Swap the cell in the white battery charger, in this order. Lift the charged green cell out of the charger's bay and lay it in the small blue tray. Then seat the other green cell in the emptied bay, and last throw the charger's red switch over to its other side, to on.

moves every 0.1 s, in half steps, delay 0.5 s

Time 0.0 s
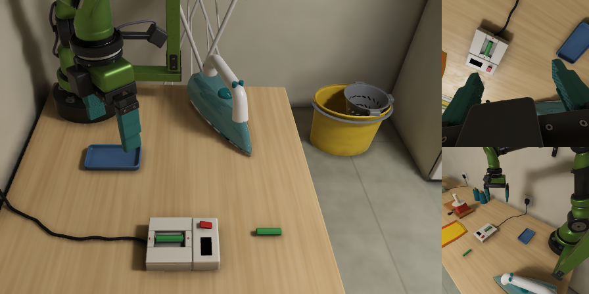C541 R460612383505600500434503575094e430544455

hold
R503506497497496500500
R510514492494488500478
R520530483487472502500
R533548473479458505500
R541558467475448507500
R545564462472442510500
R546570461469440513500
R548574462470440516500
R542576465474448517500
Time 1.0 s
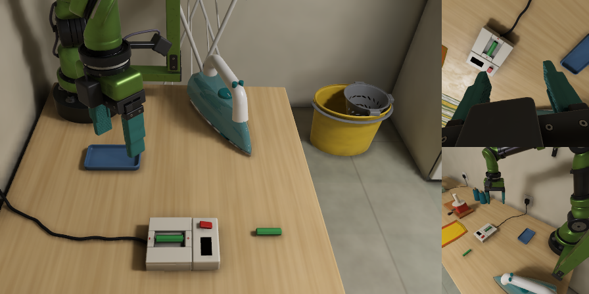C541 R463617380504600493423507563072e431544455

R533578473478460515500
R520566483486474509500
R508544491493488505500
R503524497
hold
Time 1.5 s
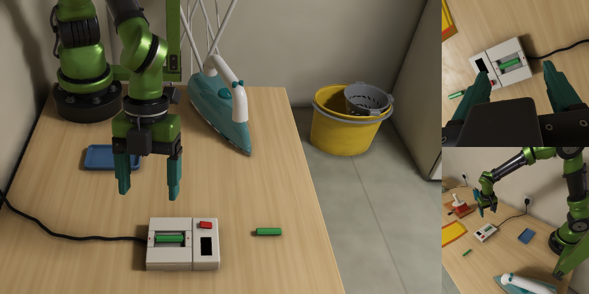C541 R475636370502595469401506512072e436548449

hold
hold
hold
R503514503503500500492
R506528505506500500500
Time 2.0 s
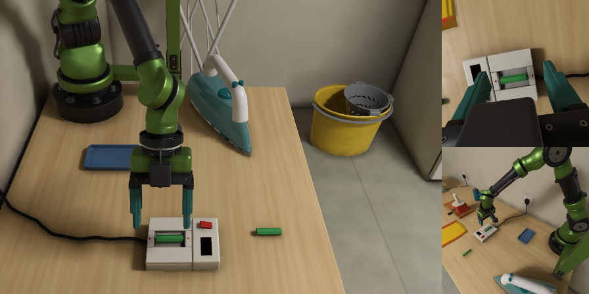C541 R479649367502592461400500495072e442552443

R510544509507500501500
R513554509510500501500
R510546507
R503530503
R500516500
R500506500500500500480
hold
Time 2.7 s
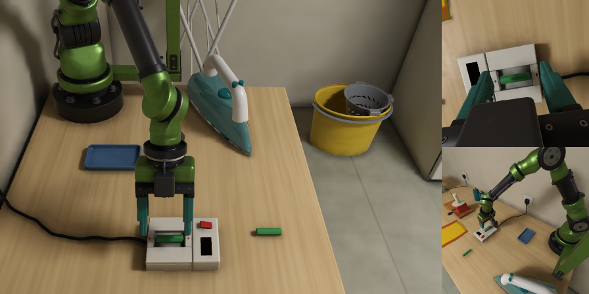C541 R480655368502593464400500495064e444555440

hold
R499500501
hold
hold
hold
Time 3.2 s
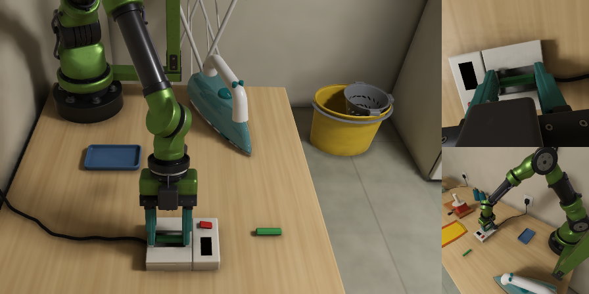C541 R482662368502594467400500495050e447558436

R500486500
R500472503501502499500
R495454512504514496500
R487444520507526495500
R478462537511542491500
R469488550514558488500
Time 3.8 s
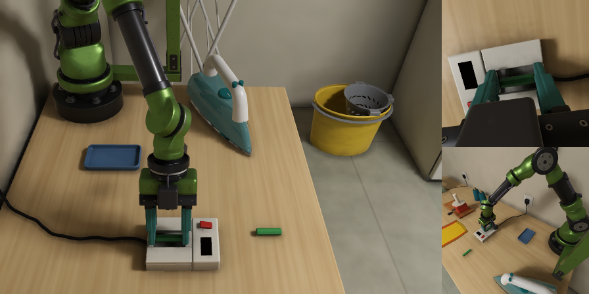C541 R482662369502594467400500495048e447558437

R466498553515564489500
R467500554514566491500
R466502556512566492500
R465502554514564494500
R466500553512564495500
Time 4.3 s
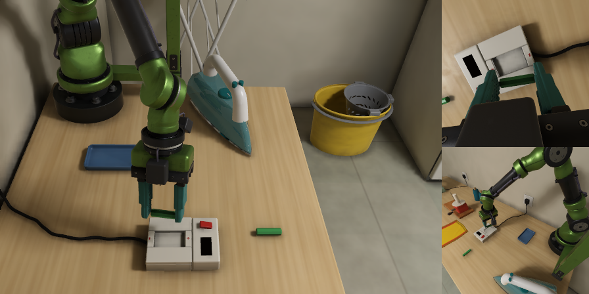C541 R479651374500596472401505515048e443552443

R467500554513566498500
R466500556511566499500
R465500554511566502500
R466500553510566504500
R467500554509566505500
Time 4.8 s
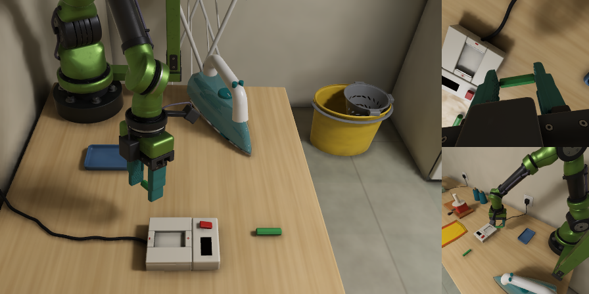C541 R468651390495599487434507575048e440548450

R466500556509566508500
R467500554509566511500
R466500553508566512500
R466498553506566514500
R465498554505564515500
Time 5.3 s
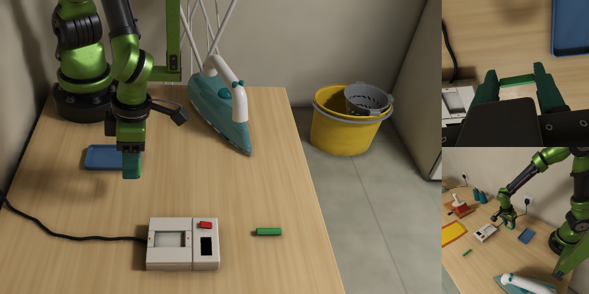C541 R459651405491600502493498600048e438545457

R466502553507562517500
R470516548504558517500
R477530541502548515500
R486534525502528510500
R496528507
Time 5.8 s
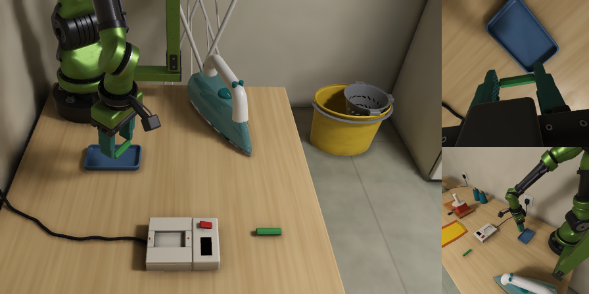C541 R449651420486598516554494584048e434542463

R499516499
hold
R500500500
hold
R500502500
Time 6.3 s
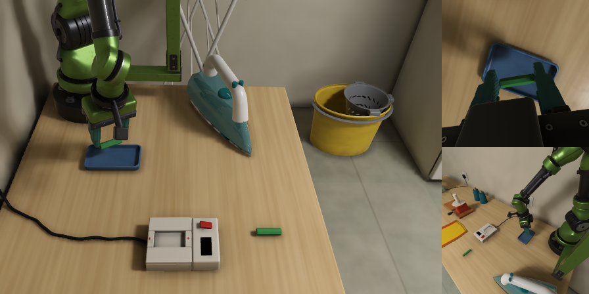C541 R443657431483595526584500555048e435542463

R503516500
R504528501
R504532501
R501528501
R500518500
hold
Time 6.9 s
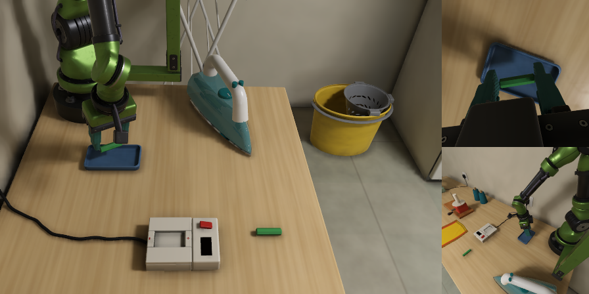C541 R443659431483595525583500555048e436543461

hold
R500500500500502500516
hold
hold
hold
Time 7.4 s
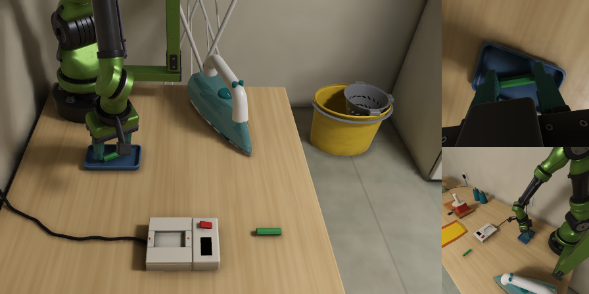C541 R444666431483595525583500555048e441546456

hold
hold
hold
hold
R500488500
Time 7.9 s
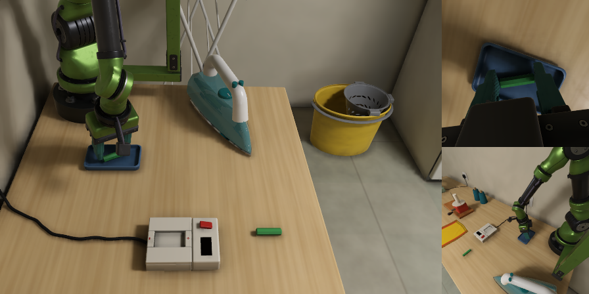C541 R444666431483595526584500554050e441546456

R503470500500498500500
R511450494500490497500
R522438485498480493500
R544456472497462489500
R565482461495444485500
R573496458495436485500
R576500455495436485500
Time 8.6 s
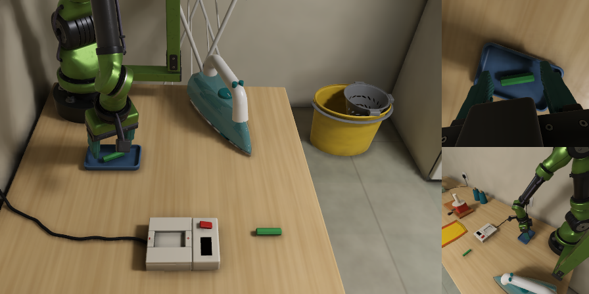C541 R444663431483595525584500555064e439544458

R576502455494436486500
R574502457492434488500
R574500454491434489500
R574500454491434492500
R573500455488434495500
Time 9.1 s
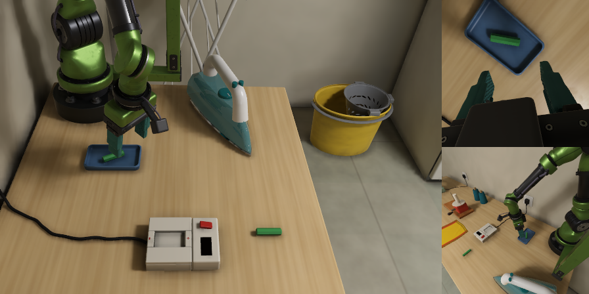C541 R457654423485598515555495584064e438543462

R574500457487436496500
R574500457489436498500
R574500454489434501500
R573500452487434502500
R573500455488434505500
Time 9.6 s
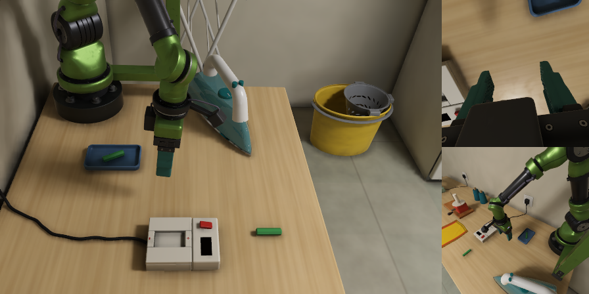C541 R478654410490600501493499600064e445547456

R574500457485436508500
R574498457485436508500
R574498457485436511500
R573500455484438512500
R570502458485440513500
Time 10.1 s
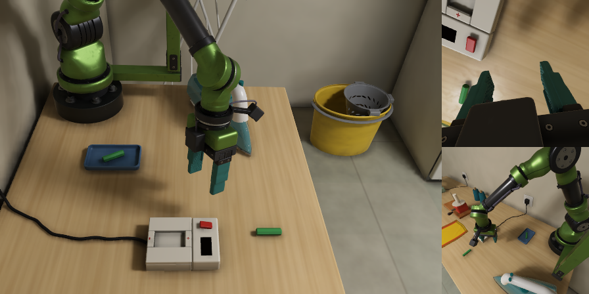C541 R499654397495599485436509576064e454554449

R560506463485448513500
R540514474489466509500
R519520488494482503500
R507514495
hold
